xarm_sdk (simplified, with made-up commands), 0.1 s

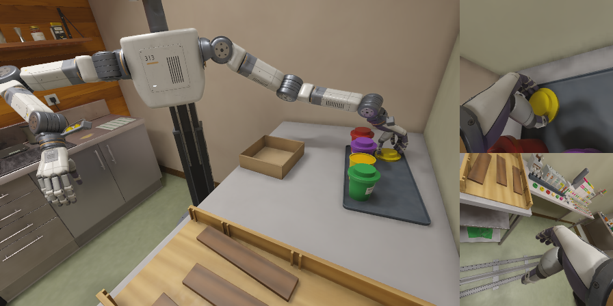R 431 -319 163, 1 0 -100, 97 26 0, 91, tips 15 -6 125, 21 100 126, 4 99 126, -13 100 122, -28 99 105. L 345 837 34, 0 0 -100, -18 -98 0, 63, tips 15 -7 124, 21 -86 125, 4 -84 125, -13 -86 122, -26 -82 111. Base. Camera 1010 143 512, -88 5 -48, 13 98 -13
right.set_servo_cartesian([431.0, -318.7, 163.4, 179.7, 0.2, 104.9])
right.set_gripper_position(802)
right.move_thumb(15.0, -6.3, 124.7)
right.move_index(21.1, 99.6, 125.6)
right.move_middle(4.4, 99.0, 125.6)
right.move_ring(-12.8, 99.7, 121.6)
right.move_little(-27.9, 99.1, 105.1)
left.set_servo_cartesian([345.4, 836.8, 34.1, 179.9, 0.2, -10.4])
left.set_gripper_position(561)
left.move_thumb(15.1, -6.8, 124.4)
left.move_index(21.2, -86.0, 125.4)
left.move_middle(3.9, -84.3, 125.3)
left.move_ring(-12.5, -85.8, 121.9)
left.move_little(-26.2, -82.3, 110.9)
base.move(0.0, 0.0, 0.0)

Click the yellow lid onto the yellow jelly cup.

right.set_servo_cartesian([430.7, -318.9, 163.5, 179.7, 0.2, 104.9])
right.set_gripper_position(798)
right.move_thumb(15.0, -6.2, 124.7)
right.move_middle(4.4, 99.2, 125.6)
right.move_ring(-12.7, 99.8, 121.6)
right.move_little(-27.9, 99.6, 105.2)
left.set_servo_cartesian([345.3, 836.6, 31.9, 180.0, 0.1, -10.5])
left.set_gripper_position(500)
left.move_thumb(15.1, -10.8, 124.4)
left.move_index(21.2, -82.6, 125.4)
left.move_middle(3.9, -80.8, 125.3)
left.move_ring(-12.5, -82.6, 121.9)
left.move_little(-27.3, -85.9, 109.4)
